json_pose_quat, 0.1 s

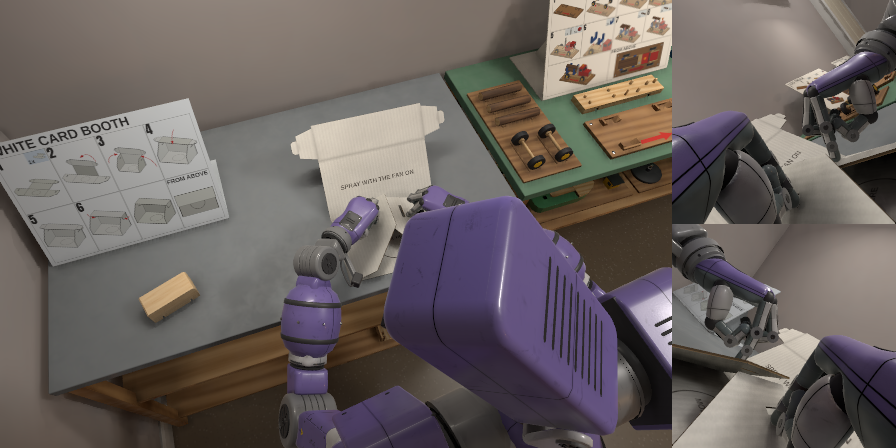R 532 -114 54, 49 37 -79, 63 47 61, 0, tips 21 44 80, 18 44 123, 6 44 74, -10 40 66. L 549 -29 68, 32 -52 -79, -42 67 -61, 0, tips 21 -44 80, 19 -36 119, 6 -43 75, -10 -40 66. Base. Camera 97 249 960, 46 -18 -87, -40 -92 -1
{"right": {"position": [0.532, -0.114, 0.054], "rotation": [0.143, 0.423, 0.846, 0.291], "gripper": 0.000, "thumb": [0.021, 0.044, 0.080], "index": [0.018, 0.044, 0.123], "middle": [0.006, 0.044, 0.074], "ring": [-0.010, 0.040, 0.066]}, "left": {"position": [0.549, -0.029, 0.068], "rotation": [0.089, -0.260, 0.910, -0.311], "gripper": 0.000, "thumb": [0.021, -0.044, 0.080], "index": [0.019, -0.036, 0.119], "middle": [0.006, -0.043, 0.075], "ring": [-0.010, -0.040, 0.066]}, "base": [0.000, 0.000, 0.000]}

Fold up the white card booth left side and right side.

{"right": {"position": [0.529, -0.129, 0.090], "rotation": [0.142, 0.443, 0.842, 0.273], "index": [0.018, 0.046, 0.123]}, "left": {"position": [0.553, -0.004, 0.106], "rotation": [0.091, -0.282, 0.908, -0.298], "thumb": [0.021, -0.045, 0.080], "index": [0.018, -0.038, 0.120], "middle": [0.006, -0.044, 0.075]}}
